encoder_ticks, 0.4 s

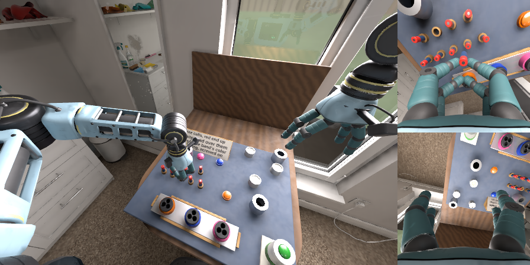R joints -21 131 40 110 130 -88 -49, 405 -249 336, 0 0 -100, 0 100 0, 112, tips 19 -66 131, 19 66 131, -19 66 131, -19 -66 131. L joints 101 40 -107 118 -88 77 -50, 397 109 126, 1 0 -100, -60 -80 -1, 9, tips 19 12 131, 19 -13 131, -19 -6 128, -19 7 128. Torso joints 710. Base. Camera 135 10 594, 72 9 -69, 13 -99 0
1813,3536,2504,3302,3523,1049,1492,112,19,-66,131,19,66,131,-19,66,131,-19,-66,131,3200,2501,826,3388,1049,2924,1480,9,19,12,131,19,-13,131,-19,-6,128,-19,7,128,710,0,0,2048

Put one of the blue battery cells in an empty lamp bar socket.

1812,3536,2504,3301,3522,1049,1491,112,19,-66,131,19,66,131,-19,66,131,-19,-66,131,3193,2416,843,3577,1014,2921,1735,0,19,3,127,19,3,124,-19,2,124,-19,-1,124,710,0,0,2048
